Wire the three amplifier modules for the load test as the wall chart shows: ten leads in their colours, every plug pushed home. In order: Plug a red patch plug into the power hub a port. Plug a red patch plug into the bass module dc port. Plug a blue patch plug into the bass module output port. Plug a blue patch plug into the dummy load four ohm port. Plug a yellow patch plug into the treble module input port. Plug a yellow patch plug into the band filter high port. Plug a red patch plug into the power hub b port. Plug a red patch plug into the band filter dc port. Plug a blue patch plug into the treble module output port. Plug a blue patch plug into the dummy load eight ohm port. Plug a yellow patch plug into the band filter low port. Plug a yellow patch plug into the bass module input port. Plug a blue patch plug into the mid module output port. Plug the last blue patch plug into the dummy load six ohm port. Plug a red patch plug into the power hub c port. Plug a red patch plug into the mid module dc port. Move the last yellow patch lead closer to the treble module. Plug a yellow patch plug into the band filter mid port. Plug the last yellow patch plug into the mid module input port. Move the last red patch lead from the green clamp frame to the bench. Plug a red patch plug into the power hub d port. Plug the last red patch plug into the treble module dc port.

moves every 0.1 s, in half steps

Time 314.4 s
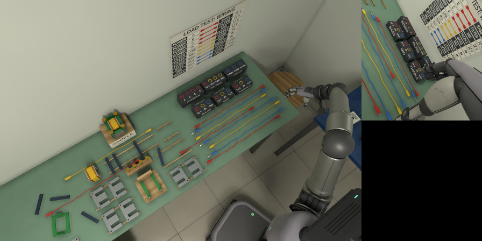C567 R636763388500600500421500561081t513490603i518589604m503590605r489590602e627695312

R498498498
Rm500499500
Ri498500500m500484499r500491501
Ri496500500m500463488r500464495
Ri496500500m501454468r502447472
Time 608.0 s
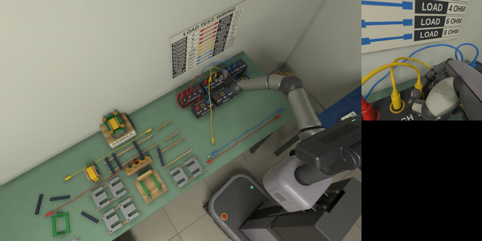C567 R551815455434571526532495595004t518526590i516548592m505538552r492536547e621738392

R500490496t500495501i499503500
R514482492t500498500i500503500
R526468488t500501500e538474503
R532448486t499502500i499503500m500499502r500499502e548462503
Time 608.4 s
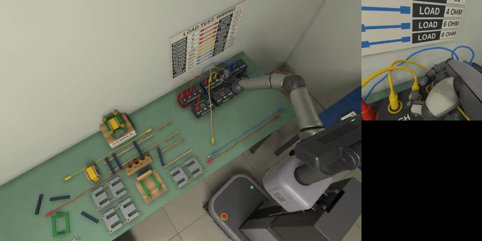C567 R553812454434571526532495595009t518523591i515551591m505538552r492536547e623736392

R526426486t498502500m500499505r500499504e550450499
R516400484502496500500t498501500i500502500m500500506r500499504
R508386476502490498500t498499500i500503500m500500505r500499505
R501398458502478496500m500500505r500499504
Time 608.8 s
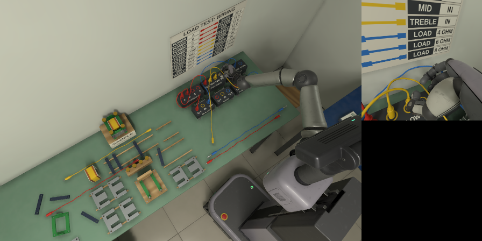C567 R556798452434571525529494595009t515524591i515555591m505537559r492534553e631727392

R495424436502466494500r500499503
R493458422504456492500r500500502
R489480414504452492500m500500501
R487494412504450492500
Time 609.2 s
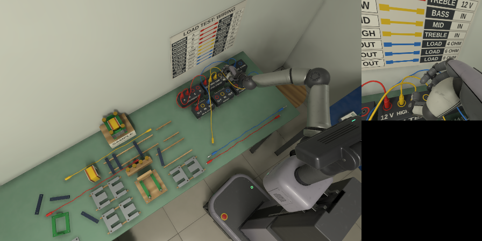C567 R555791440433573511507491599011t515523591i515556592m505537562r492534555e639719389

R485500412504448494500
R485504412504448494500
R487506412504448492500
R487508414504450492500
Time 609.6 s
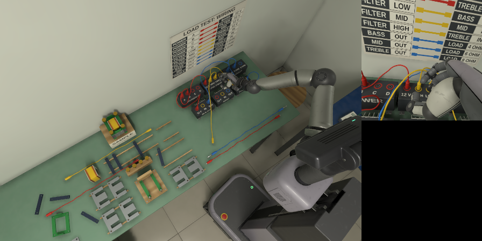C567 R553792426435576495479489597011t515523591i515556592m505537562r492534555e645719389

R485508414504450492500
R485512414504448492500
R485516416504448492500
R485520416504448494500
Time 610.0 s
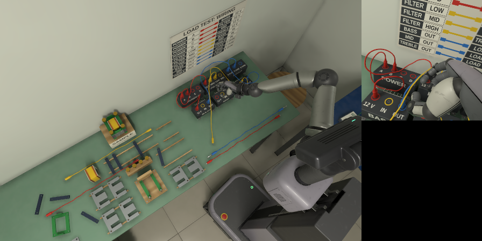C567 R551794413442579479453489588011t515523591i515556592m505537562r492534555e647720389

R485524418504450494500
R485526418504450494500
R485530418504450492500
R485534420504448492500
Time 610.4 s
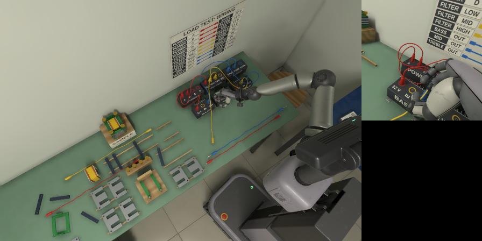C567 R550798401451581468434489574011t515523591i515556592m505537562r492534555e647723390

R485538420504448492500
R485540422504448492500
R485542426504450492500
R485546428504450492500
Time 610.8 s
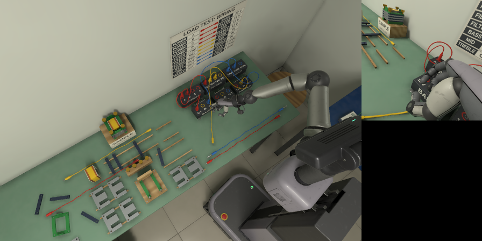C567 R548804389465584459416491553011t515523591i515556592m505537562r492534555e643727391

R487550430504450492500
R487554432504450492500
R487558434504450494500
R487560438504450494500
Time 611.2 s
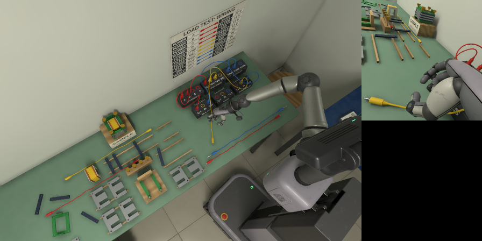C567 R547814377482586453403494525011t515523591i515556592m505537562r492534555e637732393

R487560442504452494500
R489554450502456494500
R491548460502464494500
R496532472502476496500
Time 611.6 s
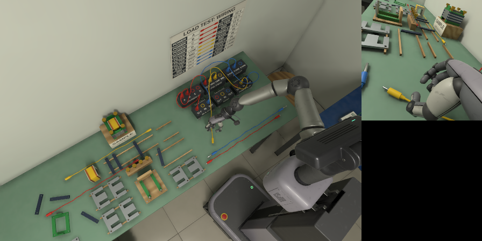C567 R546822370496587451400497502011t515523591i515556592m505537562r492534555e629739393

hold
hold
hold
hold
hold
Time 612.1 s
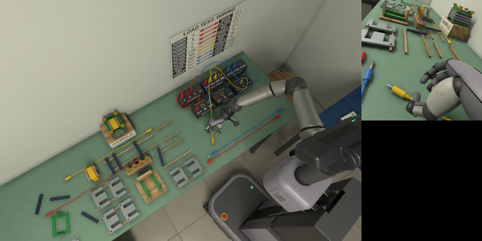C567 R546824369498588452400498499011t515523591i515556592m505537562r492534555e627741393

R498510488
R500520476
R500530468
R500534466
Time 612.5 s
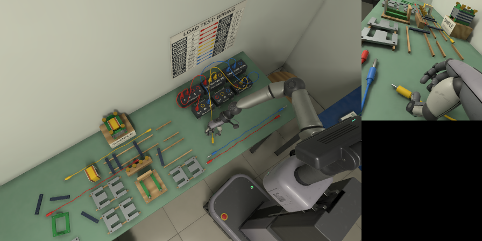C567 R546826367499588452400498499011t515523591i515556592m505537562r492534555e626742393

R500534472
R500532478
R500528486
R500524492
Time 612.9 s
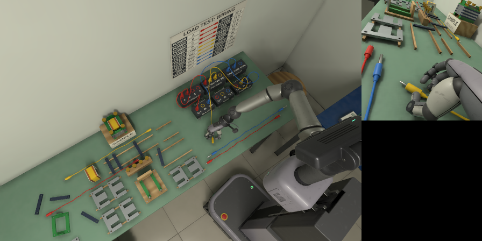C567 R546832363499588452400498499011t515523591i515556592m505537562r492534555e625746393

R500520496
R500516498
R498512498
hold
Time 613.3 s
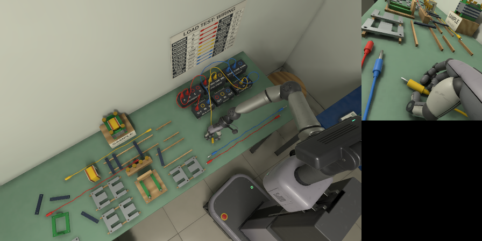C567 R546834363498588452400497499011t515523590i515556592m505537562r492534555e624749392

R500504498
Rt499500500
Rt499504500i500496500
Rt499505500i500495500
Ri500495500
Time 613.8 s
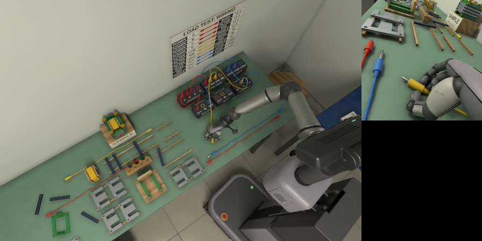C567 R546834363499588452400498499009t515524590i515554592m505537562r492534555e624749392

Ri500495500
Ri500495500
Ri500495500
Rt499499500i500499499
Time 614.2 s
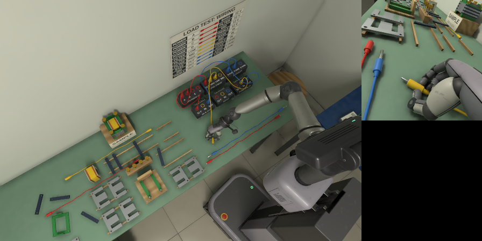C567 R546834363498588452400498499003t515527590i515549592m505537562r492534555e624749392

Rt500503498i501496497m500500499r500500499
Rt500507497i501494496m500500497r500500497
Rt500508497i501493496
R498500498t500509497i501492496m500500497r500500498
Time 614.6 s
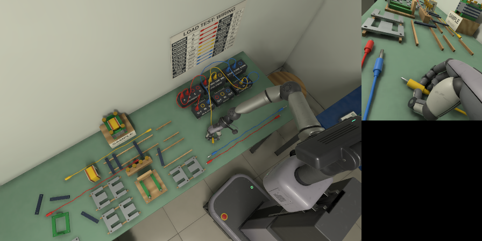C567 R546835363499588452400498499002t515528589i516547590m505537560r492534553e624749392

R498492498m500500497r500500498
R498484500r500500498
R496468504t500507497i501493497m500500497r500500498
R496456512t501504499i501496499r500500498
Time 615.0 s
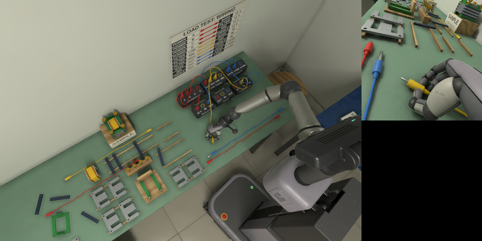C567 R545833363498588452400498499001t515529589i515547591m506537556r492534551e625747392

R494446522t501503499m500500498r500500498
R492444528m500501498r500501498
R494456522t500503499
hold
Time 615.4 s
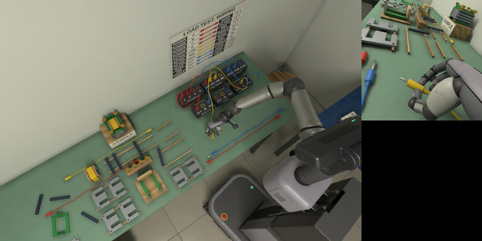C567 R545826366498588452400497499002t515528590i516547592m506537554r492535548e626742393

R498488504
hold
hold
hold
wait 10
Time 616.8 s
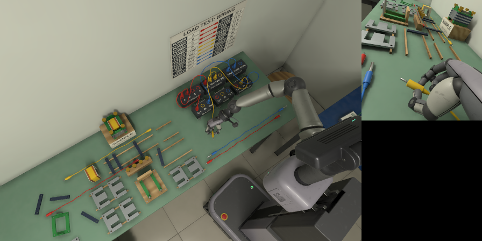C567 R544824368498588452400498499002t515528590i516547592m506538553r492535548e626741393

R496480506514504498500e406384465
R494462512526508494500
R492444524544512491500
R495432546560520487500t501504498r499501499
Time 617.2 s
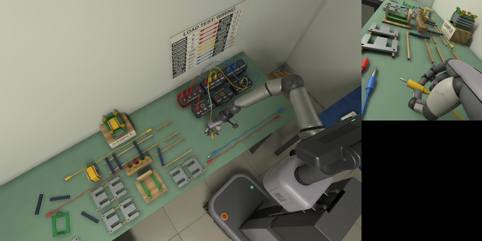C567 R543821366499589455400497498002t515528590i516547592m506538553r492535548e618730390

R499428552564522483500t501505498i500495497
R501432540558518483500t501506497i501494496
R494434532554516485500t501507497i501493496
R492438530552514487500t501508497i501492496
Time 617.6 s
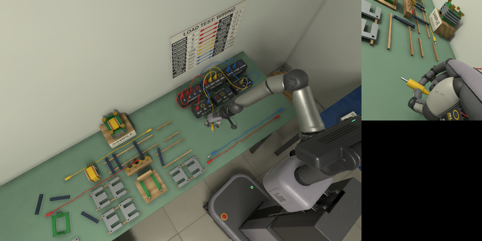C567 R543810375503599487400504509002t516528590i515547591m506538553r491536547e611709380

R490442530552514487500t501509496m500500499
R488448532552514487500t501508497
R488452536552514487500t501504498i501495497
R487458540552514487500t501503499i501497498e439458407
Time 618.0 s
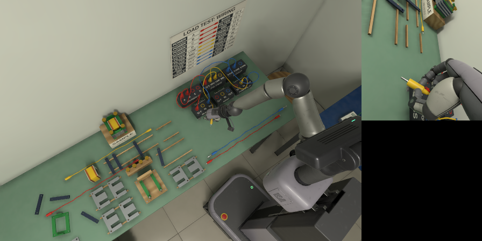C567 R541802381509599514402506518002t516528590i515547592m506538552r491536547e603697366

R487464544552514487500t500503499e437472409
R485470546552514487500m500500501e435486411
R485476550552514489500e435502421
R483480554552514489500e443516445
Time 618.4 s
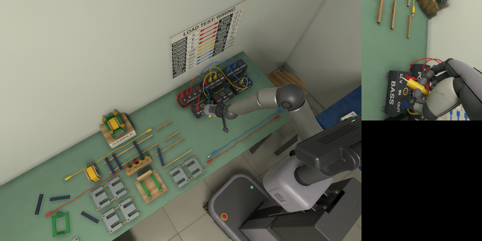C567 R539797389517591539404506527002t516528590i516548592m506538553r491536547e594693353

R481486556552514489500e454528475
R483492560552514487500e460538501
R483498562552514487500i501496498e464548518
R483502564552514487500e468558530
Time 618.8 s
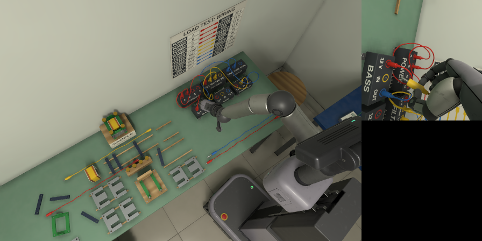C567 R537795399526575560407503536002t516528590i516548592m506538553r491536547e587698350

R483510564552514487500e467572538
R483524562552514487500t501505498i500495497e467588544
R487548554544512489500t501506498i500494497e469604550
R491572542536508492500t501507497i501493496m500500499e473616550
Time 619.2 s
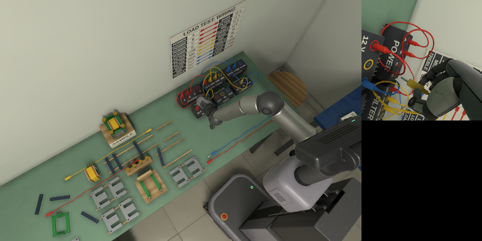C567 R534797409535555576410498543002t516528590i515547591m506538553r491536547e582711357

R494580526t501508496i502492496e479606540
R498576512512502498500
R500562504t501508496i501491495
R502548500t499506498i500493497
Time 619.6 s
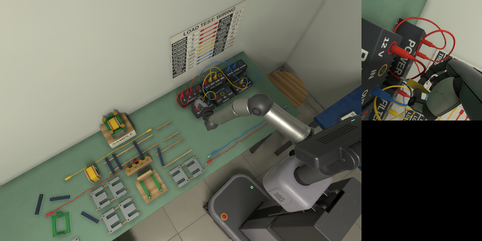C567 R533809413538547580411496545001t516529590i517547592m506538552r491536547e579725362

R500530498t499504499i500495498
R500516498
Rm500500501
Ri501494497
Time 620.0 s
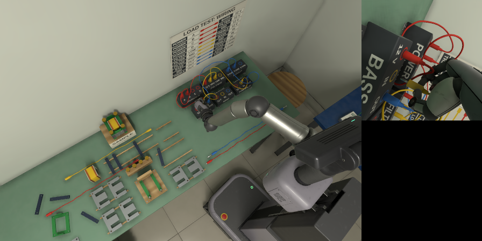C567 R533813413538547580411496545002t515528590i516547592m506538553r491536547e578729362

hold
hold
R502502498
R504506498
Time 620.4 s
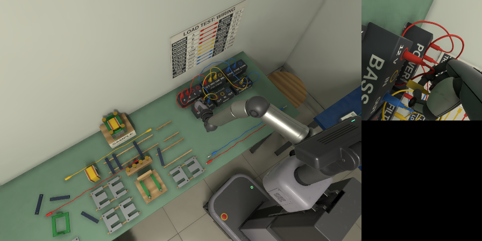C567 R533813413538547580411496545002t515528590i516547592m506538553r491536547e578729362

R504508498
R502510498
R500512498
R500514498
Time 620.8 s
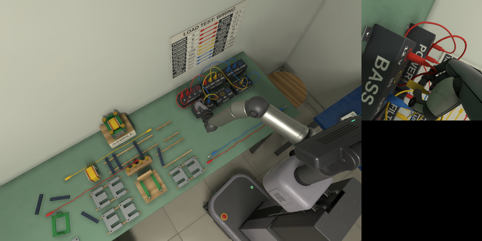C567 R534815413538547580411496545002t515528590i516547592m506538553r491536547e578730362

R500516498
R502516498
hold
R502508498t500505498
